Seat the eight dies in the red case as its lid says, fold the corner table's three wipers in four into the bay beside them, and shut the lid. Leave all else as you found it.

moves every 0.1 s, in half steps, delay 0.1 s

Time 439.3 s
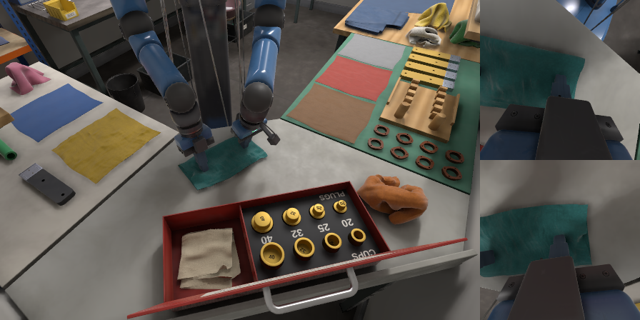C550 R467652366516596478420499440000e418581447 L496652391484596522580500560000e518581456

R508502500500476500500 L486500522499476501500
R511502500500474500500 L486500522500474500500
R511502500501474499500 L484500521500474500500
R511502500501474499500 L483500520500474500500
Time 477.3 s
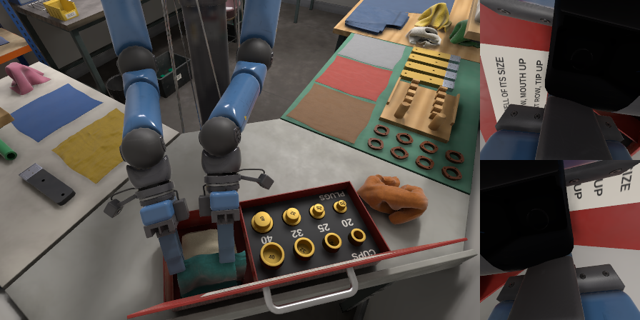C550 R465621284525565428512424436004e428587402 L488622288505565424487576564004e505587410

R494520528511500503500 L495520530513502502500
R494518525511500503500 L494518525511500503500
R495516524511500503500 L495518524511500503500
R496516521511500503500 L494518523513500502500
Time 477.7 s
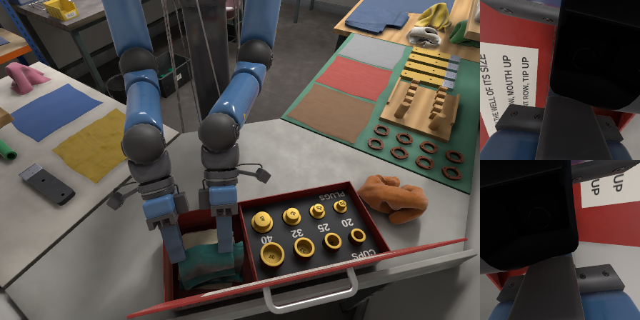C550 R464626290524571434514430430004e427589405 L487626294503571430486570570004e505589413

R497516520513500502500 L496516518513500502500
R497514517513500502500 L497514517511500503500
R496514516511500503500 L498514516511500503500
R497514514511500503500 L498514516511500503500
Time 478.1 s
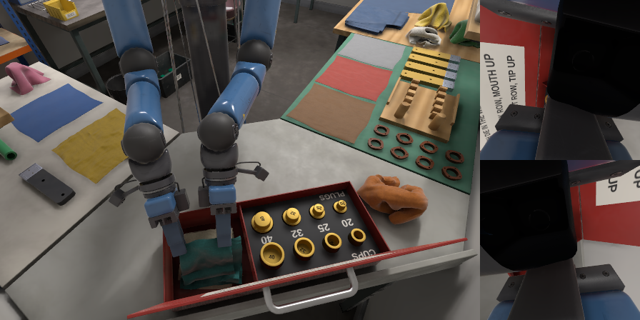C550 R463629294522577440515437424004e427589406 L486629298502577436485563576004e505589413

R497514514511500503500 L497512514511500503500
R497512514513500502500 L497512514513500502500
R497512514513500502500 L497512511513500502500
R497512511511500503500 L497512511511500503500
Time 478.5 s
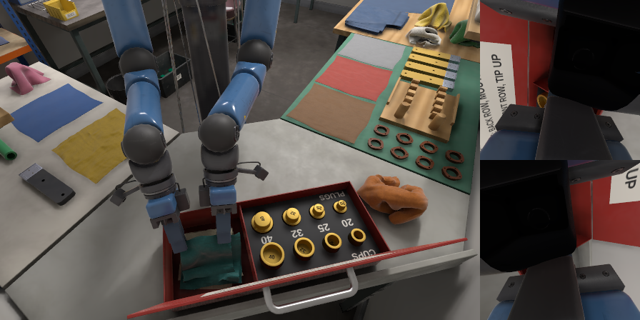C550 R463632297521583448516444418004e427589405 L485632302501583444484556581004e505588412

R498512510511500503500 L498512513511500503500
R500512511511500503500 L497512511511500503500
R498512510511500503500 L498512510513500502500
R497512511513500502500 L498512510513500502500
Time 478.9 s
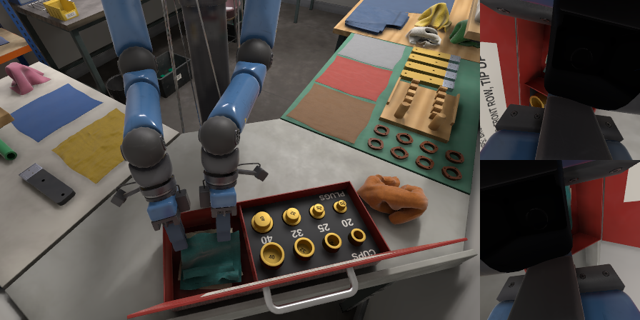C550 R462635300519587455517452414004e428587403 L485635304499587451483548586004e505587410

R498512510513500502500 L498512510511500503500
R498512510511500503500 L498512510511500503500
R497512508511500503500 L498512510511500503500
R497512508513500502500 L500512508511500503500
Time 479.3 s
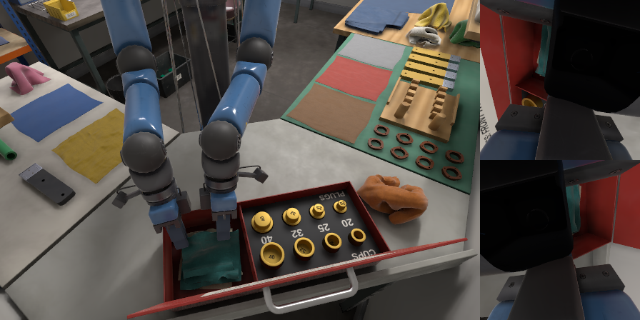C550 R462638302518591463518460410004e429585400 L484638306498591459482540590004e505585408

R499512507513500502500 L499512507513500502500
R499514507511500503500 L499514507513500502500
R499514507511500503500 L499514507511500503500
R499514507511500503500 L497514506511500503500
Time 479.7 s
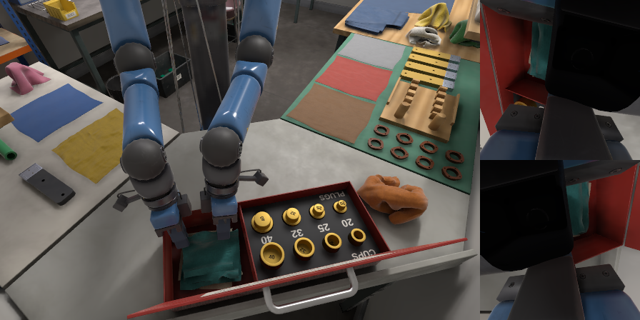C550 R461641303516595472518469407004e429582397 L484641308496595468482531593004e505582405

R500512506511500503500 L497512506511500503500
R500510506511500503500 L500510506511500503500
R499508504511500503500 L500510506511500503500
R499508504510500502500 L499506504510500502500
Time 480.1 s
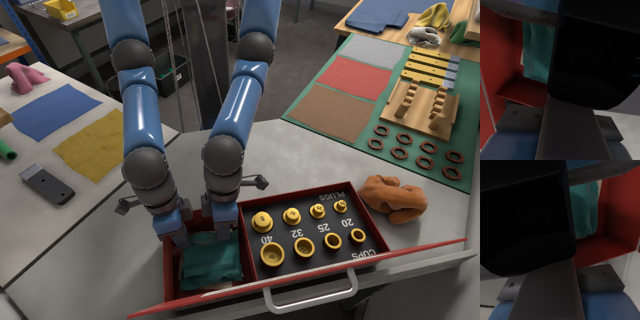C550 R461644305514597480519478404004e431577393 L484644309494597476481522596004e505578401

L500504503
hold
hold
hold
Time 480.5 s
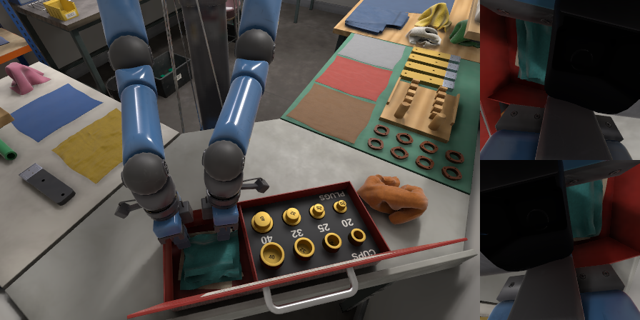C550 R461645305514598484519482403004e431574390 L484645310493598480481518596004e505576398

hold
R500500500500500500504 L500498500500500500504
hold
R500498503503500500506 L500500503501500501506
L500498503504500501500
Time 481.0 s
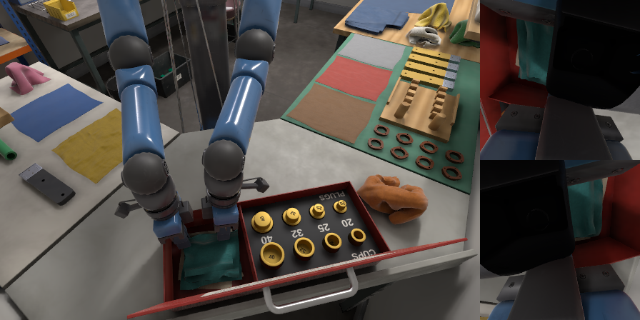C550 R461645305514598485519482403008e431574390 L484645310493598480481518596008e505576398

R500496503504500501508 L500496503506500500508
R499496504508500503500 L499496504507500501500
R499494507510500502500 L497496506508500503500
R497494508508500500500 L499492507508500503500
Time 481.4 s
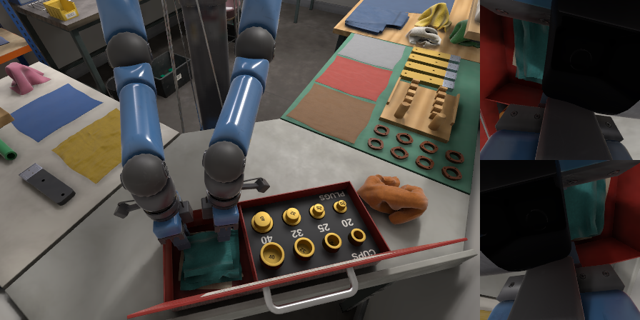C550 R461644306513599489519487403018e432572388 L483645310492599485481513597018e504574397

R497492511507500501500 L500490511508500500500
R497488511506500503500 L498490513506500500500
R498484510504500501503 L496484510503500500503
R500480508 L497480508
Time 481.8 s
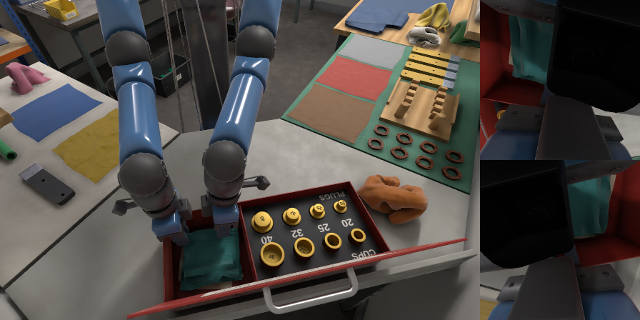C550 R460643308511599494519492402018e432571387 L483643313492599490481508598018e505573396

R500476506 L500476506
R500476503497500500500 L500474503497500500500
R500468500493500499500 L500466500494500500500
R500456500493500499500 L500458500493500499500
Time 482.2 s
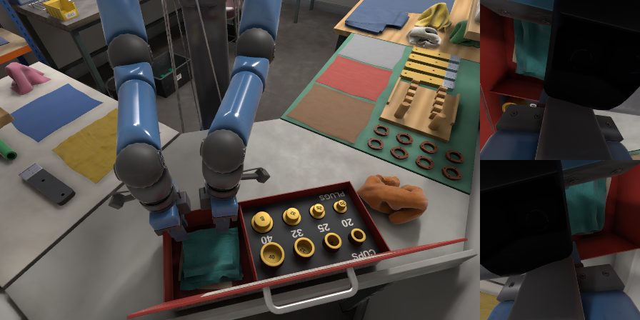C550 R460637309512599493519491402021e431573389 L483637313492599489481509598021e505575398

R500448500493500499500 L500450500493500499500
R500448500492500497500 L500448500492500497500
R500456500493500499500 L500454500493500499500
R500464500494500500500 L499466499494500500500
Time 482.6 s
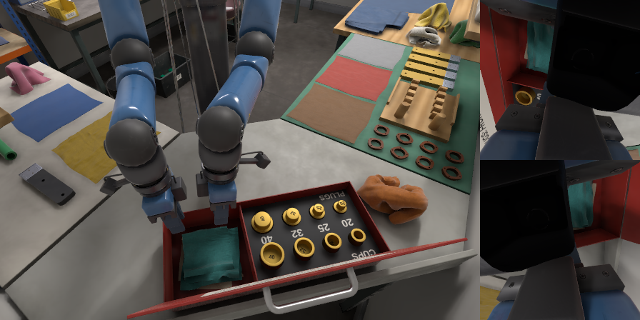C550 R460626309513598487519484403021e431577393 L483626313493598483481516597021e505578400

R501478499 L500478497496500499500
R500492500499500499500
L500498500
hold
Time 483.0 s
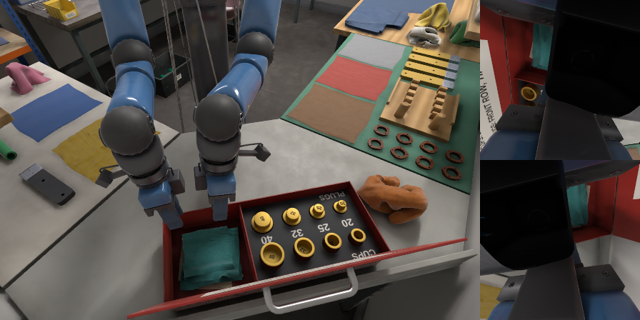C550 R460623309514598485519482403021e430578393 L483623313494598480481518596021e504579401

hold
R501496507501500499511 L513496507500500500521
R501494516501500496500 L528494517497502500500
R501494524501500493500 L548490529494502497500
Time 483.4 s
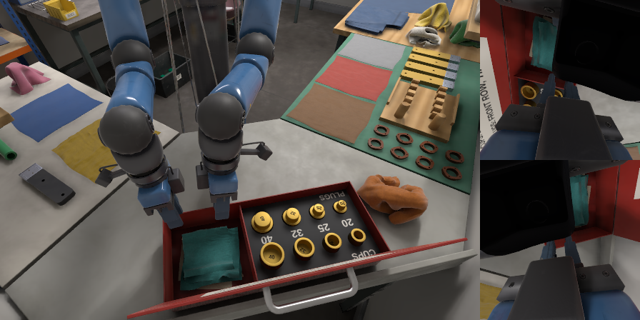C550 R461622310515598485519483403021e430579394 L485622314494598480481518596021e505579402

R501490530503500492500 L565488538493502496500
R501490533504502490500 L579484543492502494500
R501490533503502489500 L590482549492502494500
R502490534503502489500 L593482552492502494500
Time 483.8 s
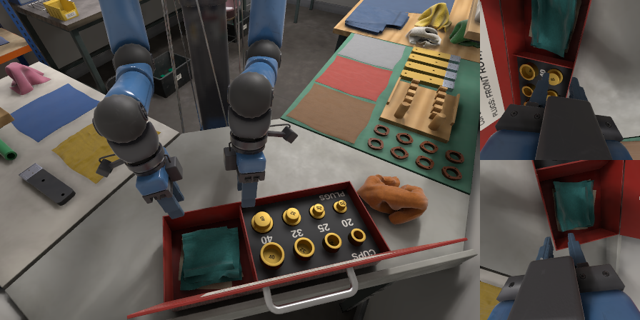C550 R461620316521597487516483403032e428583398 L500619322496597474483525595042e511588410

R502490534504500490500 L593484552492504494500
R501490533504500490500 L593484552492504494500
R501492533504502487500 L591484551492502494500
R502494531504502487500 L590492546493504496500
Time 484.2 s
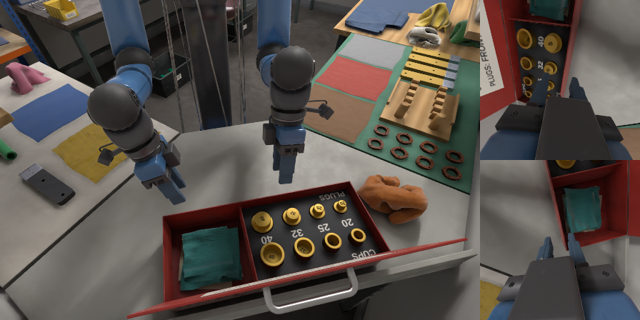C550 R461618323529595489514484402032e426587403 L521615334499595467487532594042e519596422

R501498530504500490500 L590500541496508496500
R503500525506500492500 L587508535496508496500
R503502520506500492500 L587514532496508499500
R501504518503500492500 L586514531496510499500
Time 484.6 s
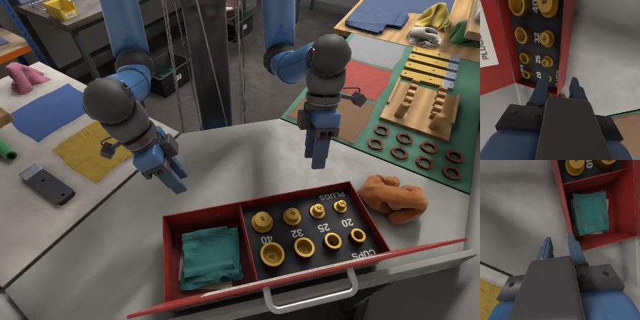C550 R462618329537593492513487402032e424591407 L540616342500593463493537593042e526600431

R501502518501500493500 L586514531497510497500
R503502517504500493500 L587512532497510497500
R503504517504500493500 L586514534497510497500
R501506516504500493500 L584516532496510499500
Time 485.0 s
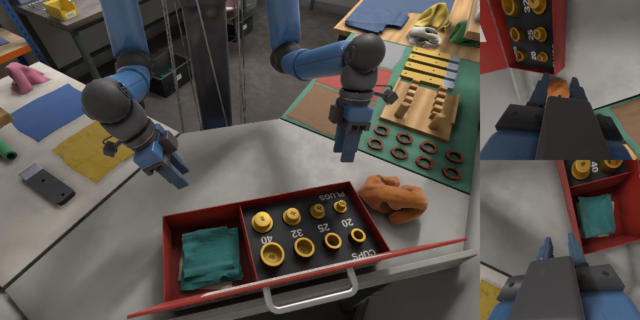C550 R462619333542591494512488401032e422593409 L560619349498592461501539592042e531601436

R503506514504500493500 L586514531496510499500
R503506514504500493500 L587512532497510497500
R503506514503500494500 L583514531497510497500
R503506514503500494500 L573520523497508497500
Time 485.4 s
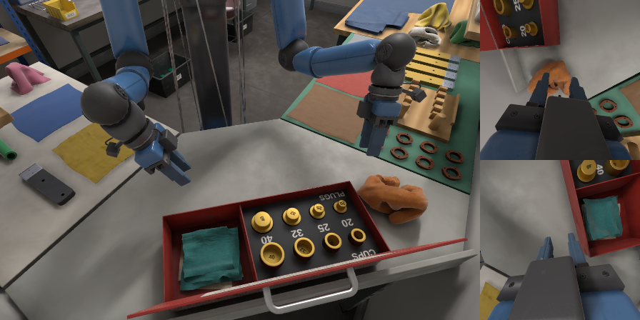C550 R463620336546588497511491401032e421594412 L579622356496591459509541591042e538601439

R503506517504500493500 L562524515499504499500
R503508517504500493500 L549528505500502500500
R501508516504500493500 L541532499
R501506513504498493500 L535534496499500499500
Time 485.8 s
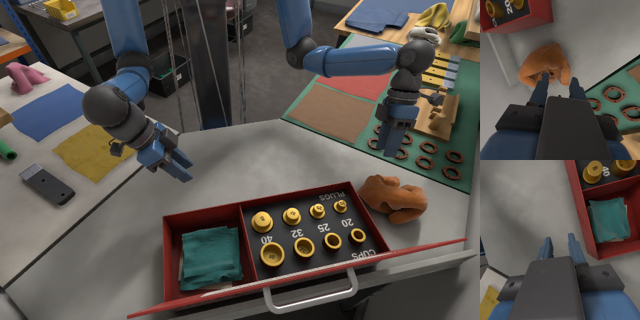C550 R463622340551586499511493401032e420596415 L592628358494591458512542590042e543600439

R501506513504498493500 L534536495
R501508516504500493500 L534538495
R503508517503500494500 L533536493
R504506516503500494500 L533536493
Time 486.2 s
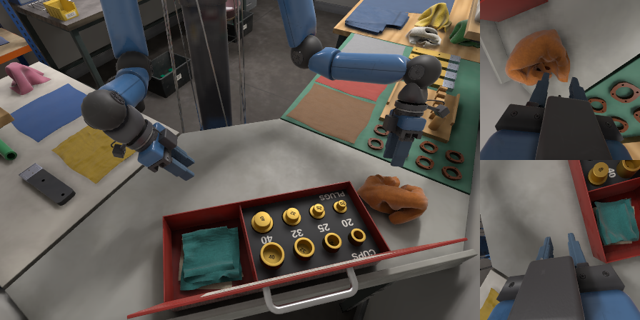C550 R464623343555583502511495401032e419597417 L600637357494590458512543590042e547598438

R503506514504500493500 L530536493
R503506514504500493500 L521530493
R501506516503500492500 L511526497
R501506516503500492500 L504522499
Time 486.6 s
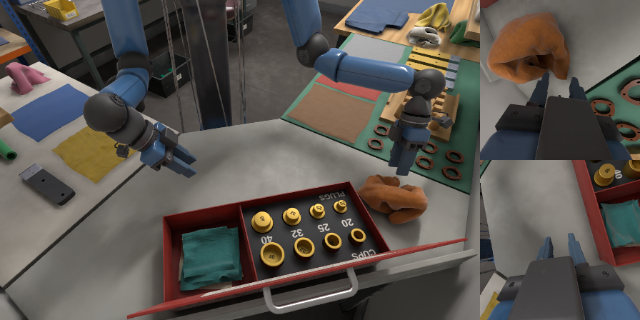C550 R465625346559580504511498401032e418599419 L605644355494590458512543590042e551596436

R501506516503500494500 L501518499
R501506513503500494500 L500518497
R501504510503500494500 L500518497
hold
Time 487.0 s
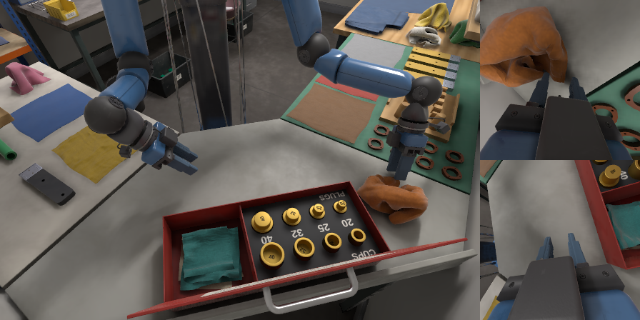C550 R465626349564577506511499401032e417600422 L606649355495590457512543590042e551596435

L500502500
L500500500
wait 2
L499500493
L497500486
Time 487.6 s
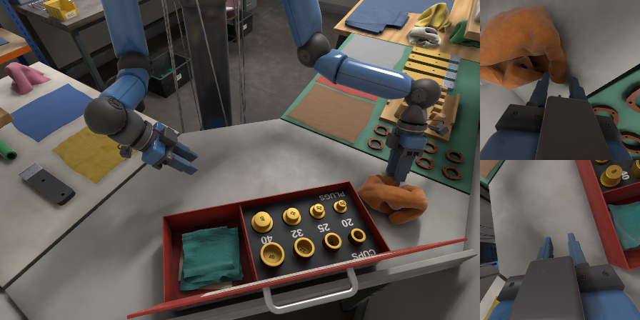C550 R465626350564577506511500401032e417600423 L606650355495590457512543590042e551596435

L497500483
L499500484500500500495
L499500490
L499498493500500500487
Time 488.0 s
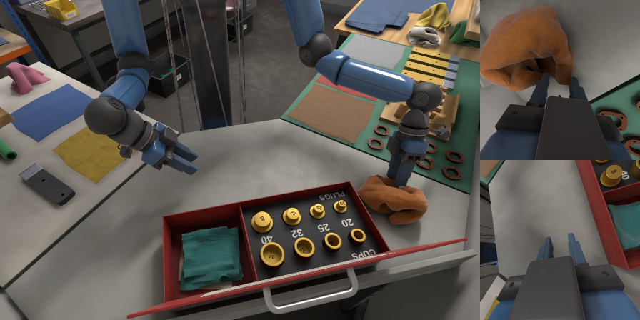C550 R465626350564577507511500401032e417600423 L605650351495590458512543590041e552595433

L500496497
L500494500500500500491
L500494503
L500496506500500500490
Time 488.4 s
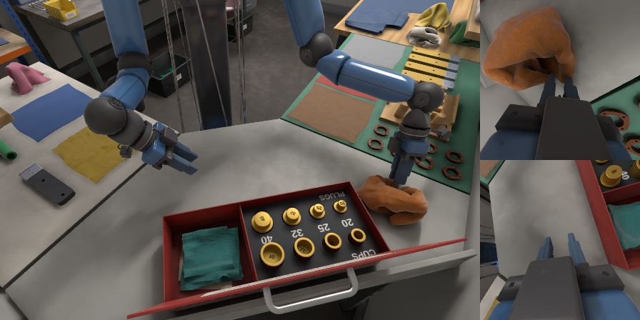C550 R465626350564577506511500401032e417600423 L605649351495590458512543590020e552594432

L501496507
L501496507500500500490
L500498508
L501500510
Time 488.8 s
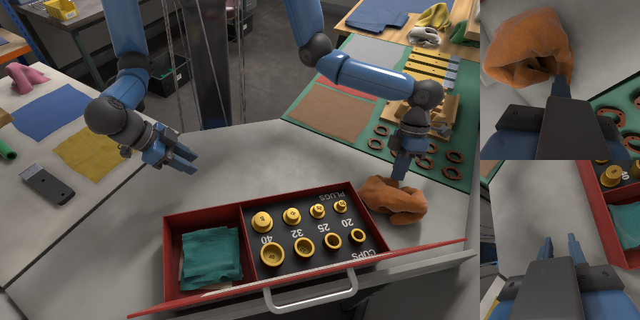C550 R465626350564577507511500401032e417600423 L605648352495590458512543590000e552595433

L501500507
hold
hold
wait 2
L500498500500496503534
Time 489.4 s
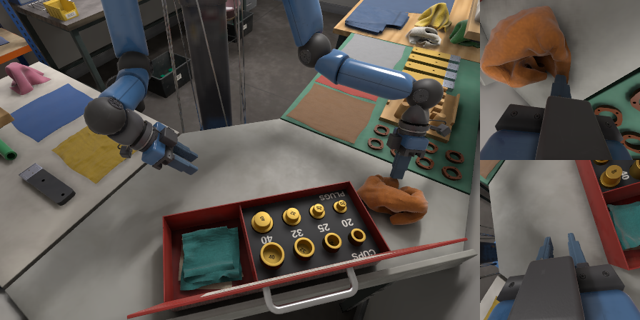C550 R465626350564577507511500401032e417600423 L605648353495590458512543590000e551595434

L500494500503490506500
L501490501504484510500
L503486500507478513500
L504484501507474516500
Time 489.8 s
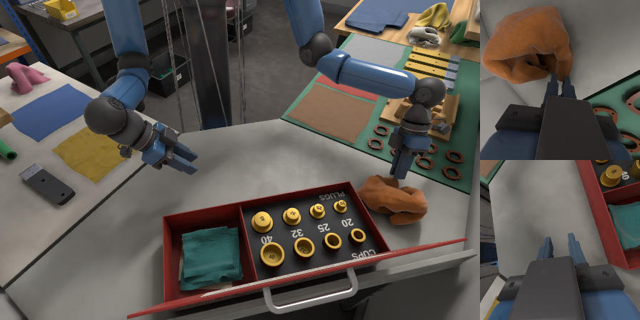C550 R465626350564577507511500401032e417600423 L606647353493591459501541591019e552595433

L501484501507470518500
L503486503508468517500
L503488500508468517500
L503490500508468517500
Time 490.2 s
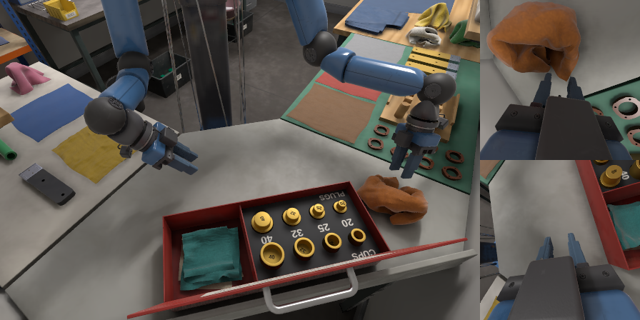C550 R465626350564577506511500401032e417600423 L606644353491592463475534591034e554593431

L501494501510468516500
L501494501510468516500
L501496499510468516500
L503498500508468514500
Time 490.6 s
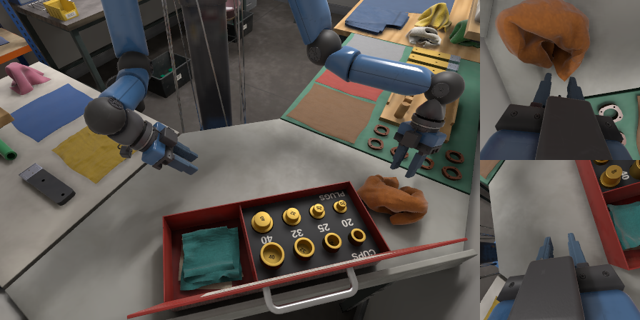C550 R465626350564577507511500401032e417600423 L607642353488594467449523583034e556591429

L500496500510466513500
L500496500511466514500
L500498500510468516500
L503500500508468514500
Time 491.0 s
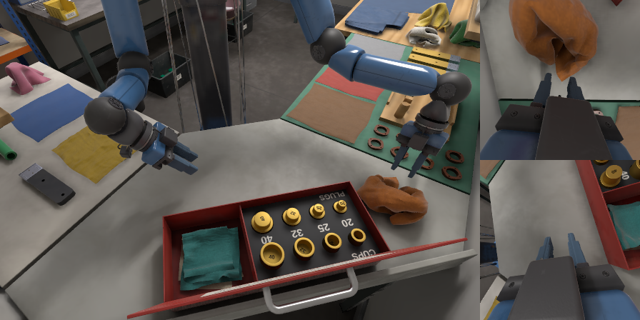C550 R465626350564577506511500401032e417600423 L607642353485595471428510569034e558589427

L503498500510468513500
L501498499510466513500
L500500500510466513500
L500500500510468513500
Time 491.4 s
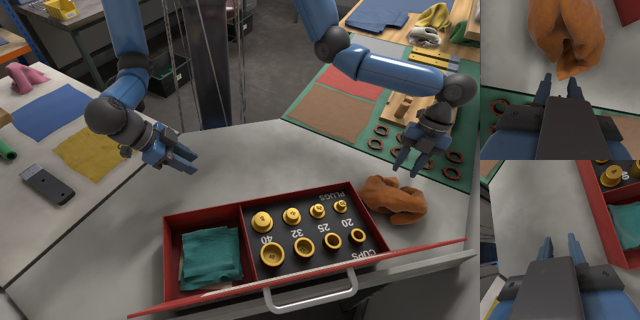C550 R465626350564577506511500401032e417600423 L607642353483595474412498548034e560586425

L501500499510468513500
L501500499510466513500
L501502499513466513500
L501502499511466511500
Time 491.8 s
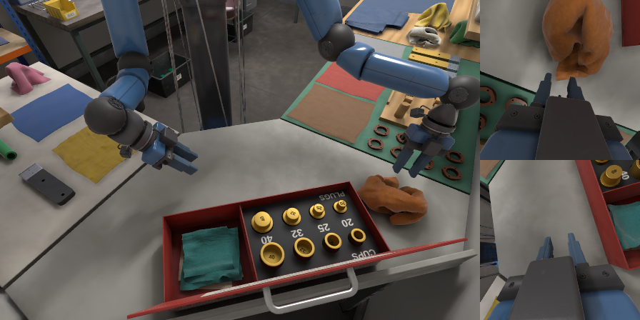C550 R465626350564577506511500401032e417600423 L608642353480595476404485523034e562584423

L500502497511468511500
L500502497513468510500
L500504497513466510500
L501506499514466509500
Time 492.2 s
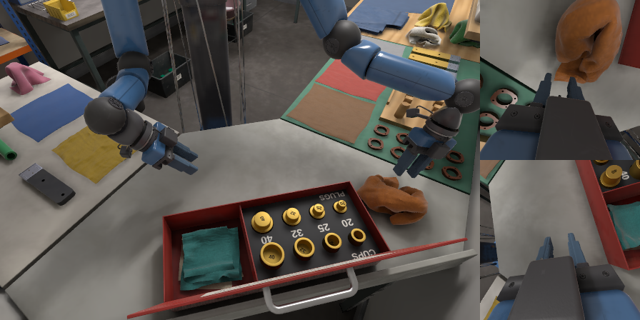C550 R465626350564577506511500401032e417600423 L608643352477595480403476497034e564581420

L501506499514468509500
L500508497513470507500
L500506497510474507500
L499506499507482504500
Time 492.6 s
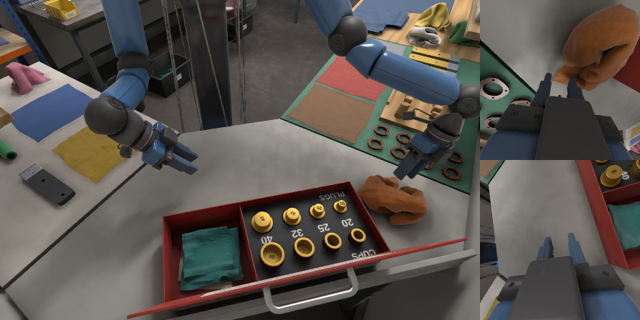C550 R465626350564577506511500401032e417600423 L608645352476596484409472471034e566577418

L500504500506486503500
L499502499503490503500
L499504499503494503500
L500506500504494501500
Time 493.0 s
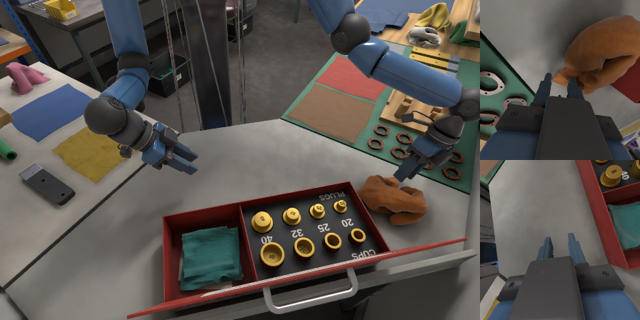C550 R465626350564577507511500401032e417600423 L608646351475596485413471461034e567576416

L500506500503494500500
L499508499501494501500
L496514499
L497516497
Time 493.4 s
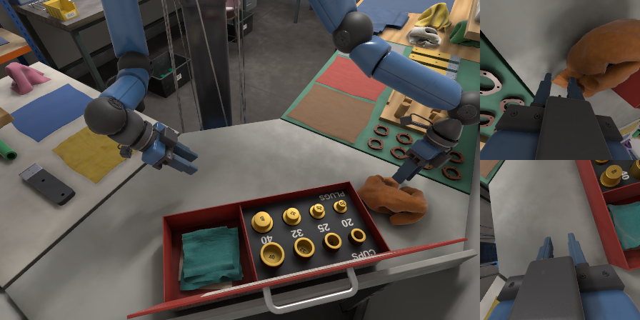C550 R465626350564577507511500401032e417600423 L608648351474596486415471457034e568574415

L499518499
L497510500
hold
hold
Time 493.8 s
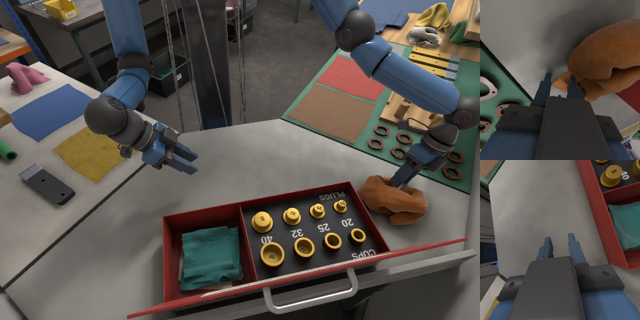C550 R465626350564577507511500401032e417600423 L607651351474596486415471457034e569573414

hold
L500502500504500493503
L497506497507498487500
L496506499507498485500
L496502499506500486497
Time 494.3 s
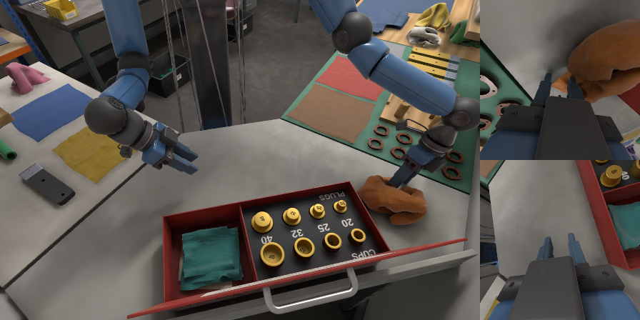C550 R465626350564577506511500401032e417600423 L607652350479597489414476455034e567574414

L497502500506500489500
L500502500504500493500
hold
L500500500501500499500
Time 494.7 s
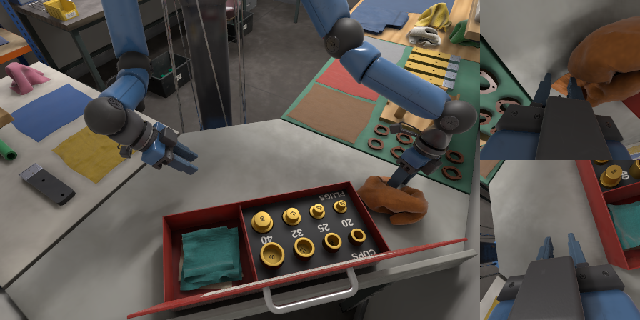C550 R465626350564577507511500401032e417600423 L606652350487599492412485454031e563577414

L500500500501500499494
hold
hold
L501500501
